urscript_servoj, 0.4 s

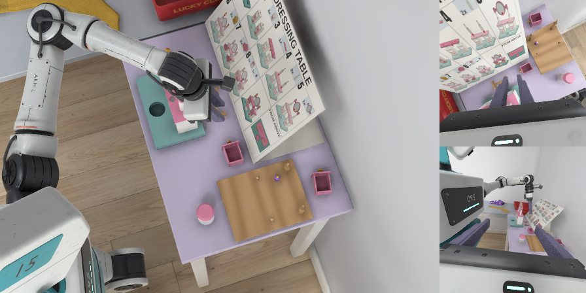R joints 23 30 11 131 -63 88 -25, 308 -92 1054, -4 99 -17, 100 4 -1, 128. L joints 133 73 -116 112 -84 86 27, 457 366 954, 30 0 -95, -17 -98 -6, 25. Torso joints 253. Base. Camera 379 -181 2350, 5 31 -95, 99 -16 0
servoj([0.4044, 0.5217, 0.1855, 2.2902, -1.0966, 1.5276, -0.4436]) # right
rq_move(0) # right
servoj([2.3225, 1.2717, -2.0265, 1.9615, -1.4679, 1.4986, 0.4734]) # left
rq_move(205) # left
set_torso([0.253])
set_base([0.000, 0.000, 0.0000])

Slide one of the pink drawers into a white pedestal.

servoj([2.2372, 1.2687, -2.0210, 1.8980, -1.4202, 1.4414, 0.1119]) # left
